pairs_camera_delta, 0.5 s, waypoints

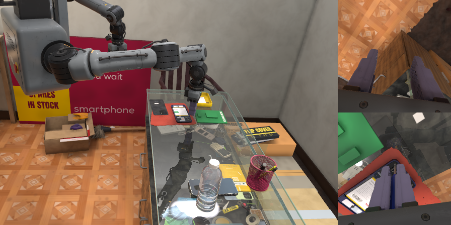R 109 -3 1435, -9 86 50, -27 46 -84, 9. L -295 -276 1747, -9 86 49, 82 -22 53, 50. Base. Camera 1723, 9 -86 -50

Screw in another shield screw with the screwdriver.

R: position x=-3 y=+3 z=-2 rotation rx=-6.5 ry=+58.4 rz=+34.0 grip=-9 | L: position x=+0 y=+0 z=+0 | base forward=+0 left=+0 turn_left=+0.0
